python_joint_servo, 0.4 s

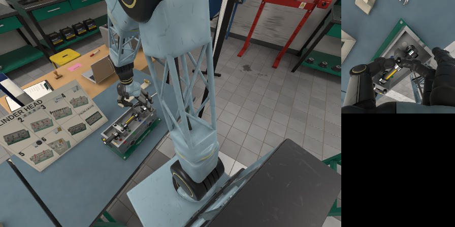R joints -4 14 -5 126 2 41 123, 550 -6 154, 0 0 -100, -58 -81 0, 12, tips 0 -18 158, 30 95 176, 0 17 160, -30 94 177. Torso joints 477. Base. Camera -1 158 781, 48 -37 -79, -61 -79 0
arm.servo_j([-0.070, 0.236, -0.093, 2.198, 0.037, 0.714, 2.142])
arm.gripper.move(0.012)
arm.move_thumb(0.000, -0.018, 0.158)
arm.move_index(0.030, 0.095, 0.176)
arm.move_middle(0.000, 0.017, 0.160)
arm.move_ring(-0.030, 0.094, 0.177)
torso.move(0.477)
base.move(0.000, 0.000, 0.000)

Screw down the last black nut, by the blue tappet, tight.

arm.servo_j([0.033, 0.234, 0.020, 2.200, 0.002, 0.709, 1.473])
arm.gripper.move(0.013)
arm.move_thumb(0.000, -0.019, 0.158)
arm.move_index(0.030, 0.106, 0.171)
arm.move_middle(0.000, 0.018, 0.161)
arm.move_ring(-0.030, 0.105, 0.171)
